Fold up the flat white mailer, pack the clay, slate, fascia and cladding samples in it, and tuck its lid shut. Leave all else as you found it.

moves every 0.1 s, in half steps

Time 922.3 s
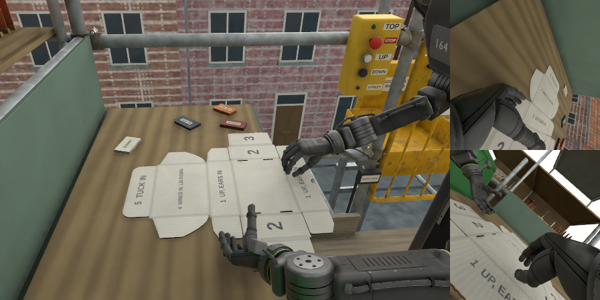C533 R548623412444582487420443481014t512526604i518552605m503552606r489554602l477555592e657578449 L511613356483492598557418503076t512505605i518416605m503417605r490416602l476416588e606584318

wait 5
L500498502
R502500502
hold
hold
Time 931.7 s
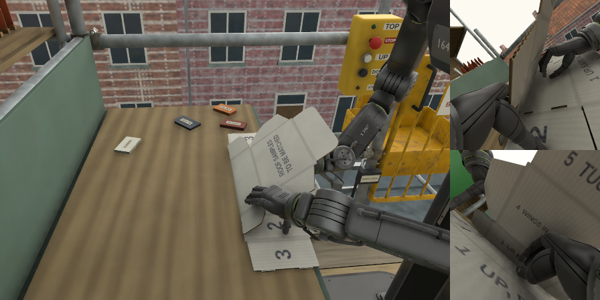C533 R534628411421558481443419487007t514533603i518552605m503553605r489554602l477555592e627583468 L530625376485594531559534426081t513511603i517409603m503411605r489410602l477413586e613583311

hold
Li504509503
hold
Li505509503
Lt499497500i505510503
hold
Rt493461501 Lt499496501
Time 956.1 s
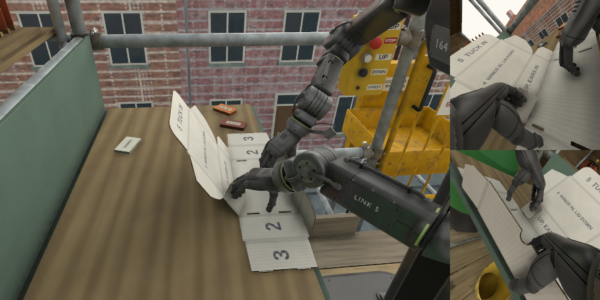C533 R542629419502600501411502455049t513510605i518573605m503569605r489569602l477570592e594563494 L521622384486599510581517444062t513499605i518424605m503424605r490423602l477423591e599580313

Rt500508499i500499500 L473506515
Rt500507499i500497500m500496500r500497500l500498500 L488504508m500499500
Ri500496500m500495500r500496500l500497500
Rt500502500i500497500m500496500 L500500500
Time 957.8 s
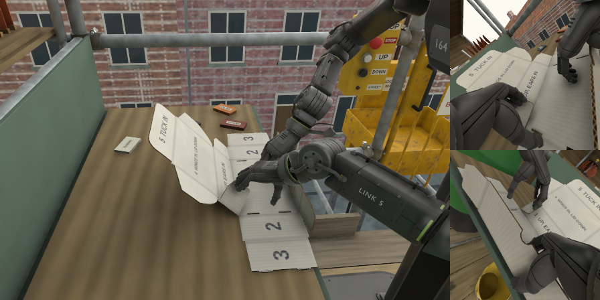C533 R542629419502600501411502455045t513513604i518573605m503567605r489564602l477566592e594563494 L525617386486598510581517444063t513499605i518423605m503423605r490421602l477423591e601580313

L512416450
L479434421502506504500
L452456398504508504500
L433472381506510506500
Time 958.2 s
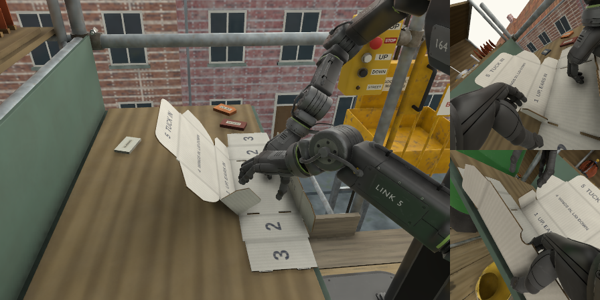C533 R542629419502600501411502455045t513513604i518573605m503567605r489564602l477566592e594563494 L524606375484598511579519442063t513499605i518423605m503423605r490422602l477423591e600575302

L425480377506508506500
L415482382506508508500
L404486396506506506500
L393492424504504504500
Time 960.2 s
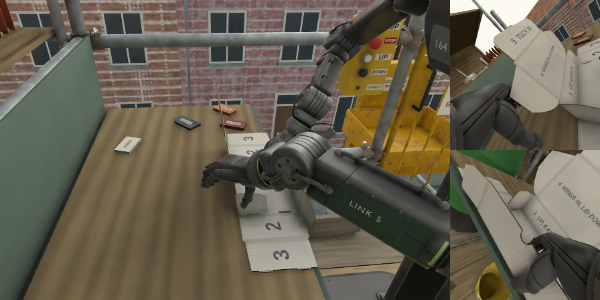C533 R541629419502600501411502455045t513513604i518573605m503567605r489564602l477566592e594563494 L508599365480597516574526438063t513499605i518423605m503423605r490422602l477423591e591566296

L572486505
L550488504
L528494503
hold
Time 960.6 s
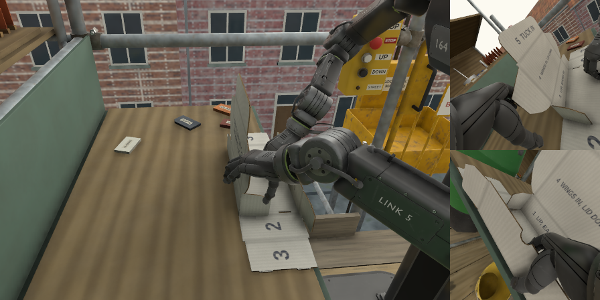C533 R542629419502600501411502455045t513513604i518573605m503567605r489564602l477566592e594563494 L517597366480597516574526438063t513499605i518423605m503423605r490422602l477423591e597567292

hold
hold
L495500478t500503500i500497500m500497500r500497500l500496498
L488500455t500508500i500490500m500492500r500492500l499492496
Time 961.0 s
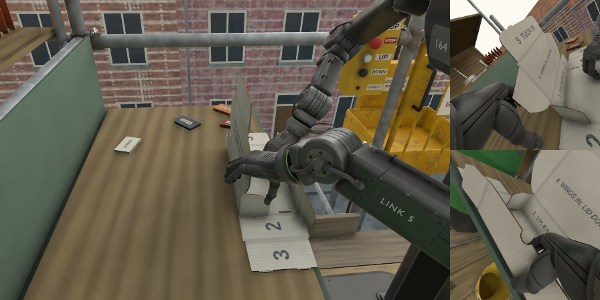C533 R542629419502600501411502455045t513513604i518573605m503567605r489564602l477566592e594563494 L517598365480597516574526438064t513499605i518422605m503422605r490422603l477423591e597567292

L493498430t500510499i500489499m500489500r500492500l500492496
L507500420m500492500r500492500l499492496
L541506430504496500500
L574514449510490500500
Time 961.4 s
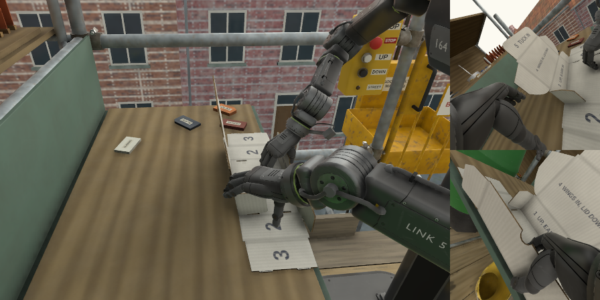C533 R541629419502600501411502455044t513513604i518573605m503567605r489564602l477566592e594563494 L520598352480596517575526439081t513509604i518414605m503412605r489411603l477416588e601562284

L605524478514486499500t500501500
L622528503518484499500
L629532517520482497500
L633532523520482499500
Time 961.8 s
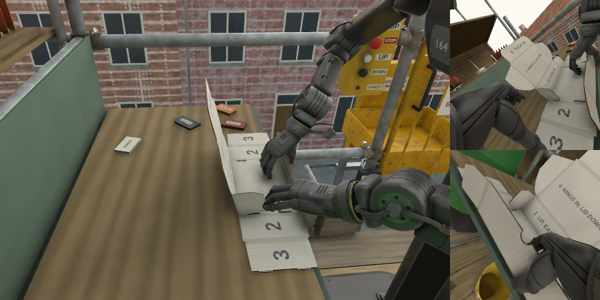C533 R542629419502600501411502455045t513513604i518573605m503567605r489564602l477566592e594563494 L539603352478594525581532450081t512510604i518414605m503412605r490411603l477415587e620564279

L633534525520482499500
L633534525520482499500
L633538527518482497500
L627544531518482497500
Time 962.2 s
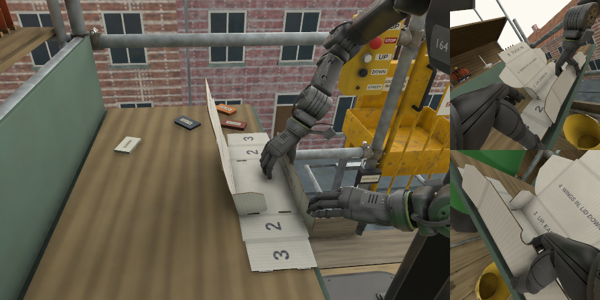C533 R542629419502600501411502455045t513513604i518573605m503567605r489564602l477566592e594563494 L558608356476591532585536461081t513510604i518414605m503411605r490411603l477415587e643567284

L599562538512486498500
L568578543508492498500
L540586546
L524580543
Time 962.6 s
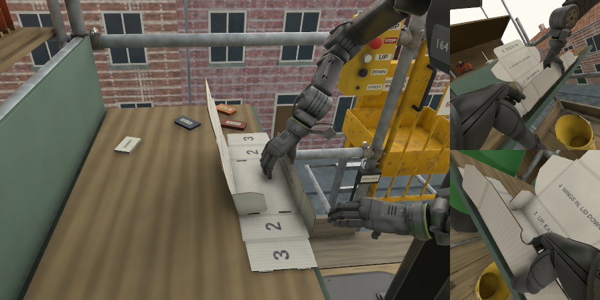C533 R542629419502600501411502455045t513513604i518573605m503567605r489564602l477566592e594563494 L571619363474590536587538469081t513510604i518414605m503411605r490411603l477415587e659570295

L513556533
hold
L502510506
hold
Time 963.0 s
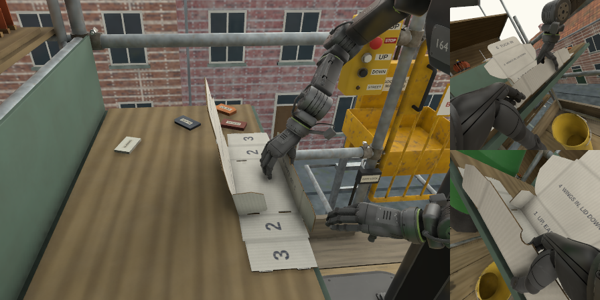C533 R542629419502600501411502455045t513513604i518573605m503567605r489564602l477566592e594563494 L573626367475590537587537468081t513510604i518414605m503411605r490411603l477415587e660573300

hold
hold
L482516501
L464528501
L450528498
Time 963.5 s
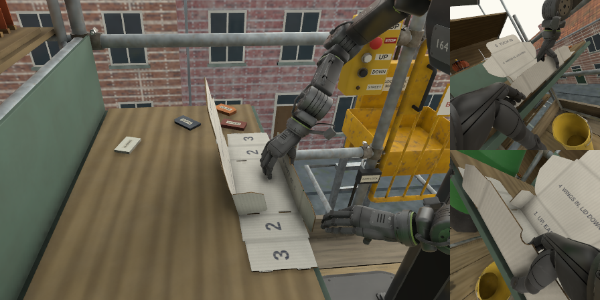C533 R542629419502600501411502455045t513513604i518573605m503567605r489564602l477566592e594563494 L570629367475590537587537468081t513510604i518414605m503411605r490411603l477415587e658574301

L446516492
L446506490
L446500490
L444498496r500500499
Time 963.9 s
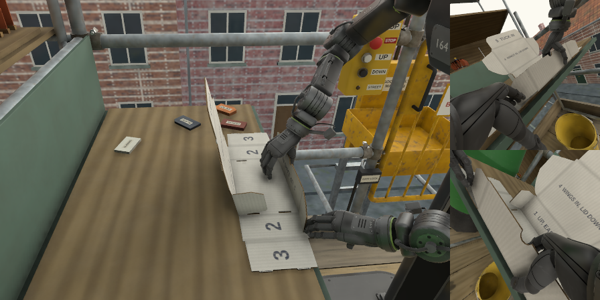C533 R542629419502600501411502455045t513513604i518573605m503567605r489564602l477566592e594563494 L561630366475590537587537468081t513510604i518414605m503412605r490411603l477415587e649577299

L444498504
L441496516496502500500
L441492526490504498500
L444482538478512493500
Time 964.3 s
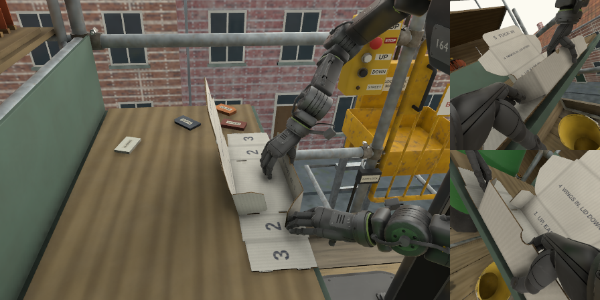C533 R542629419502600501411502455045t513513604i518573605m503567605r489564602l477566592e594563494 L551630368476591534587536466081t513510604i518416606m503412605r490411602l477415587e640579300

L450472546464520491500
L464466555456526490500i500495498
L479466561454528492500i500494498
L501472566466520495500i500493498
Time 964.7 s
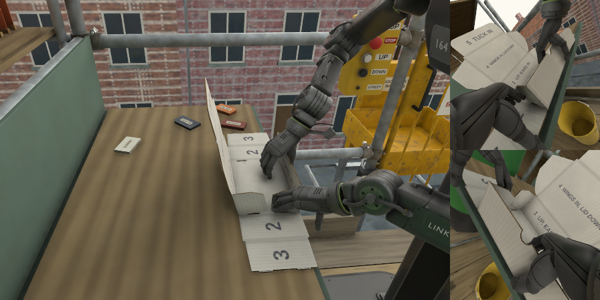C533 R542629419502600501411502455044t513513604i518573605m503566605r489564602l477566592e594563494 L546625376485598514583521448081t513510604i517414605m503411605r490411602l477415587e625582303

L517482567i501493498
L530492559
L534496547
L527500529500502500500
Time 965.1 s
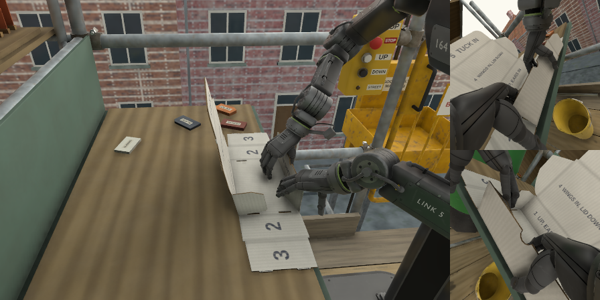C533 R542629419502600501411502455045t513513604i518573605m503567605r489564602l477566592e594563494 L550623386486599510581517444081t513510604i517410604m503411605r490411602l477415587e623585311

Li501499500
Li501500500
hold
Li501501501
Li501502501
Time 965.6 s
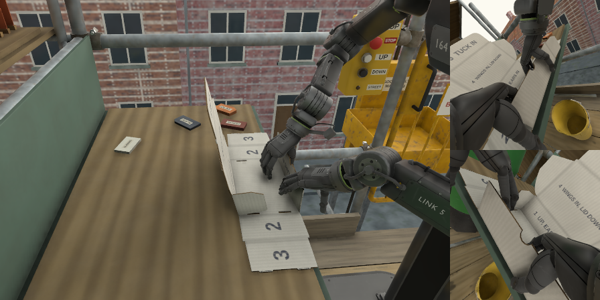C533 R542629419502600501411502455045t513513604i518573605m503567605r489564602l477566592e594563494 L551624387486598510581517444081t513510604i518409603m503411605r490411602l477414587e624585312

Le479492483
Li501503501e452482462
Le426468447
Le412460444
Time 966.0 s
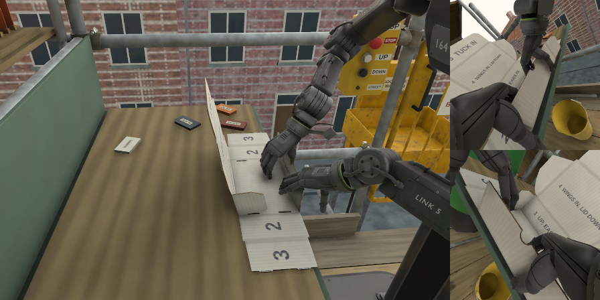C533 R542629419502600501411502455045t513513604i518573605m503567605r489564602l477566592e594563494 L551623387486598510581517444081t513510604i518412604m503411605r490411602l477414587e618583307

Li500501501e406452448
Le406448456
Le405444466
Le425454477
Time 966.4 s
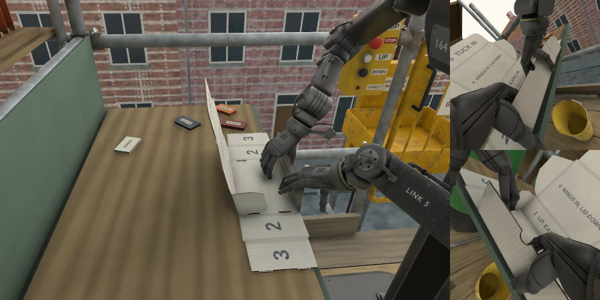C533 R542629419502600501411502455045t513512604i518573605m503567605r489564602l477566592e594563494 L551623387485598510581518444081t513510604i517412604m503411605r490411602l477414587e603575299

Li501502501
hold
hold
hold
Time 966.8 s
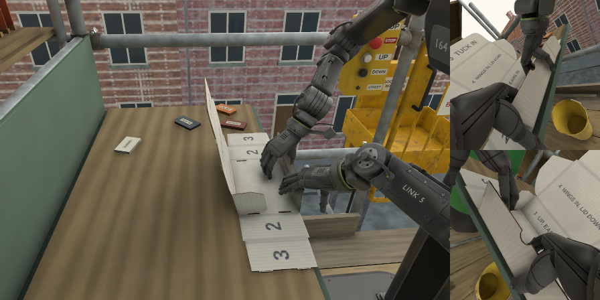C533 R542629419502600501411502455045t513512604i518573605m503567605r489564602l477566592e594563494 L551623387486599510581517444081t513510604i518411604m503411605r490411602l477414587e597571298

hold
L494468494t500496501i500501500m500505500r500506500l500504502
L489436488500500502500i499500500
L485408475504496508500t500495501m500505500r500506500e489470468
L490404462507490516500t500498501i500501500m500499500e510472454
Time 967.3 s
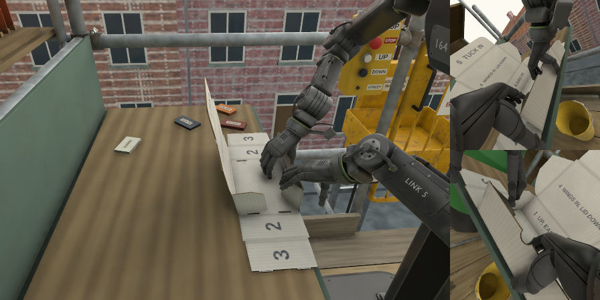C533 R542629419502600501411502455045t513512604i518573605m503566604r489564602l477566592e594563494 L549616385485598510581518445079t513505605i517412605m503416605r490417602l477419589e596569295

L503422438515478531500t500489502i500507502m500502500e556484442
L513442420522468545500t501476501i500514503m500506500e603496436
L524460407526462555500t500499499i500504500m500503500e633500439
L526470405528462559500t500498500i500502500m500502500
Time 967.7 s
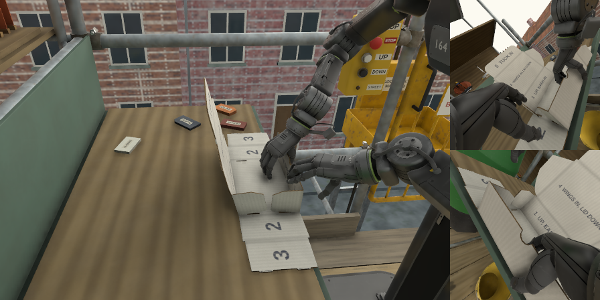C533 R542629419502600501411502455045t513512604i518573605m503566604r489564602l477566592e594563494 L550604373463591516582541460056t513490606i517423607m503420605r490418602l477419590e608567285

L526498413525466563500t500487498i500508500m500506500
L525534429525472565500t500507499i500498499m500499500e606512498
L524582453521482565500m500498500e569532529
L521614475518494559500
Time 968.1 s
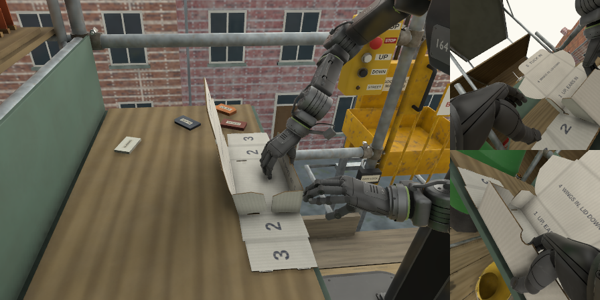C533 R542629419502600501411502455045t513513604i518573605m503567605r489564602l477566592e594563494 L551605361434573518570568481056t513491606i517424606m503422605r490418602l477419590e626568283

L512620492512502543500
L502602500507504526500
L498566502
hold
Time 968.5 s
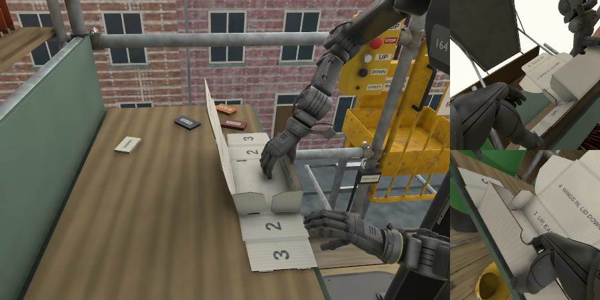C533 R542629419502600501411502455045t513513604i518573605m503566605r489564602l477566592e594563494 L552624359418553522551585486069t513501605i517419605m503420605r490418602l477419590e626576292

hold
hold
hold
hold
L486500499
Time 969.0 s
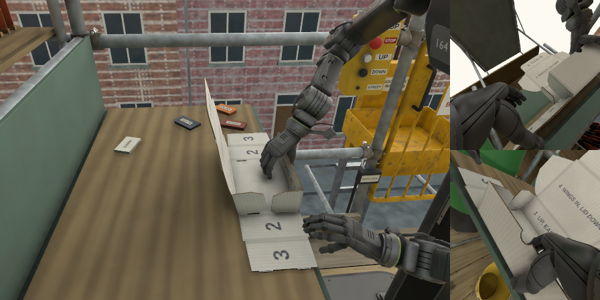C533 R542629419502600501411502455045t513513604i518573605m503566605r489564602l477566592e594563494 L552625359418553522551585486069t513501605i517419605m503420605r490418602l477419590e626576293

L472500499
L460500496
L460500496
L470500497
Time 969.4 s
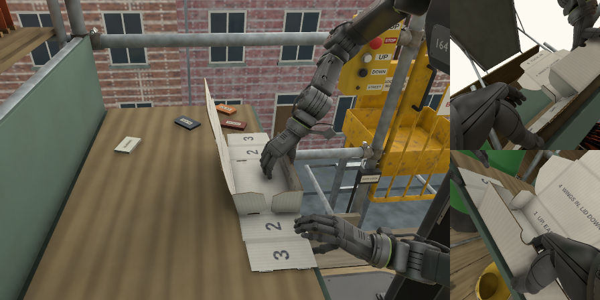C533 R542629419502600501411502455045t513513604i518573605m503566605r489564602l477566592e594563494 L547625359418553522551585486069t513501605i517419605m503420605r490418602l477419590e623576294

L484496499
L490476498
L488454498500500498500
L480432503498500494500
